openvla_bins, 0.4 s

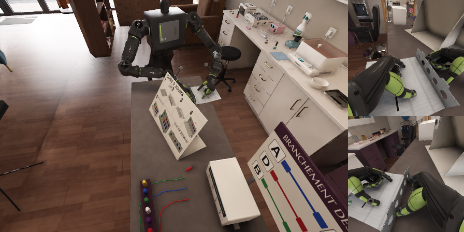R 123 -157 1214, 69 34 64, 21 75 -63, 63, tips 12 -7 124, 13 99 125, 6 44 74, -10 40 66, -21 39 59. L 202 -171 1228, -63 61 48, -23 -74 63, 52, tips 16 -1 124, 14 -93 125, 6 -44 74, -10 -40 66, -21 -39 60. Base. Camera 842, 0 -65 -76

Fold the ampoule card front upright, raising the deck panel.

133 124 125 130 135 123 165 130 129 127 128 128 128 128 128 128 128 128 128 128 128 128 128 128 128 128 128 128 109 128 127 128 128 128 128 128 128 128 128 128 128 128 128 128 128 128 128
